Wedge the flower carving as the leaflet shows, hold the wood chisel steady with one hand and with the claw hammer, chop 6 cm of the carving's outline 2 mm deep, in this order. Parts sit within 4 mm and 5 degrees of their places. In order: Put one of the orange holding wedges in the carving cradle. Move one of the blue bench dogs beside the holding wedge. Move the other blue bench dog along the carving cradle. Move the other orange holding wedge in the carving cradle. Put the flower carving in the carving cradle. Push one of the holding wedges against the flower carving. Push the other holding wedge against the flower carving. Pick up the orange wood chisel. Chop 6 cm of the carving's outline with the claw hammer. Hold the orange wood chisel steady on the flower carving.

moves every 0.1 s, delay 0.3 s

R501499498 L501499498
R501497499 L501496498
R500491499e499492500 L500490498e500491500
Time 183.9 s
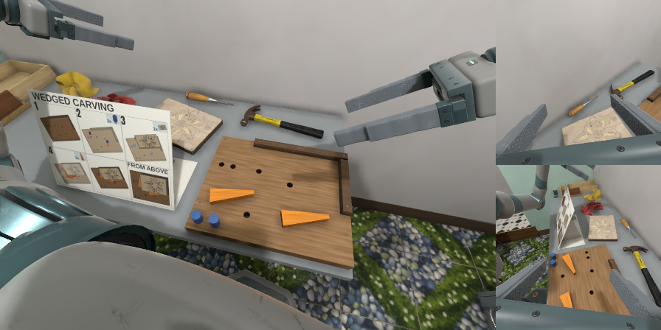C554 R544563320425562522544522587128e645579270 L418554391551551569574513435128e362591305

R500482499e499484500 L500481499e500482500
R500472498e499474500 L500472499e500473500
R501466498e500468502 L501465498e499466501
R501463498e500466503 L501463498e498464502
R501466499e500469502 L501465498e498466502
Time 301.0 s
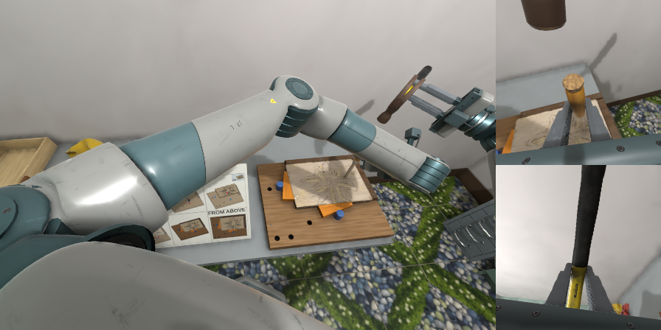C554 R618603389427500569501600501027e634606264 L599639365501565576600499499027e520568335

R499433499502499516500
R498539499500499485500
R500615499499499463500
R499556499500500483500
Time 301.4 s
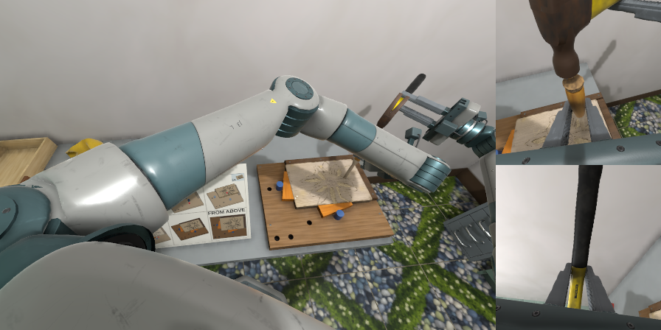C554 R618590389429489569485599500027e634605263 L599639365501565576600499499027e520568335

R500445499499500519500e498497505
R497404497502499527500
R498432498502499517500
R497539498500499486500
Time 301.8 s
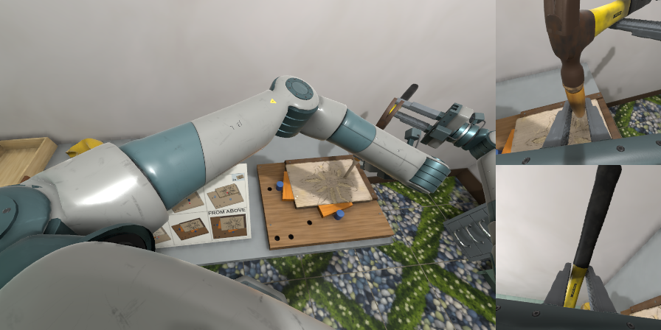C554 R619605390428500569498600498027e633606264 L599639365501565576600499499027e520568335

R498614498499500464500
R499556499500500483500
R499445498499500519500
R498405497501500527500
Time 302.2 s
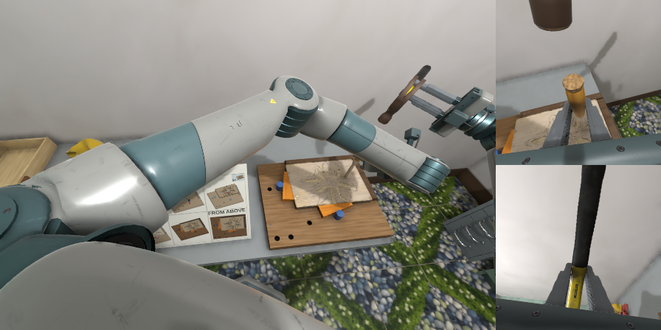C554 R619597390427495569494600500027e634606265 L599639365501565576600499499027e520568335

R498433498502500516500
R497539498500499485500
R499614498500499463500
R499555499500500483500
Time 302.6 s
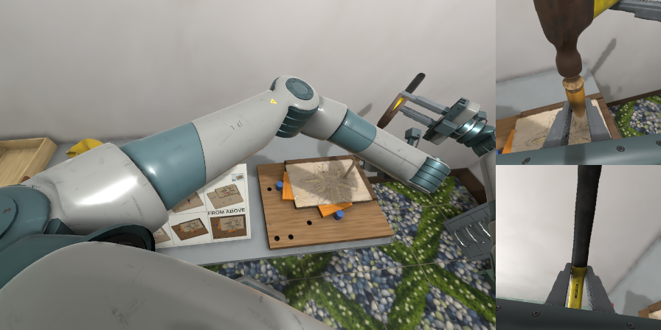C554 R618589389429489569483599499027e634605264 L599639365501565576600499499027e520568335

R500447498499500519500e499499504
R497417497502500524500
R498442497502499514500
R498484497501499503500
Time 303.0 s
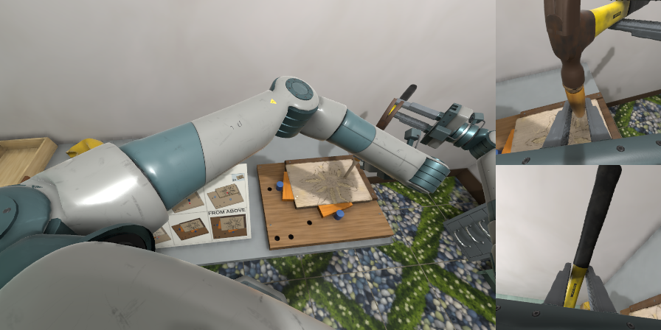C554 R619609390428503569502600498030e633606265 L599639365501565576600499499027e520568335

hold
hold
hold
hold
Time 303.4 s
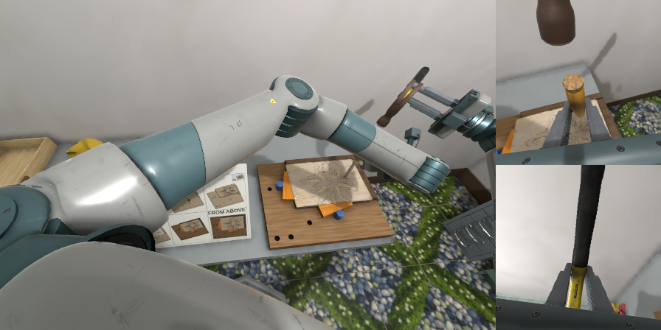C554 R619592389427491568487599500027e634605264 L599639365501565576600499499027e520568335

R496485500499500505500 L498501499
R495487501
R495551501499501484500
R497610500498500465500
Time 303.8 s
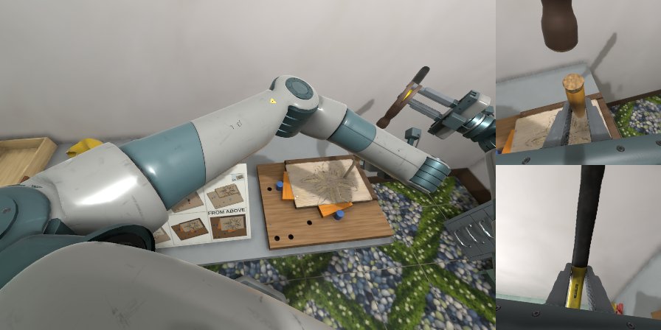C554 R618591389428489568486599500027e634605264 L599639365501565576600499499027e520568335

R499554498499500484500
R500445497499500519500
R497406497502499527500
R498433499503499516500
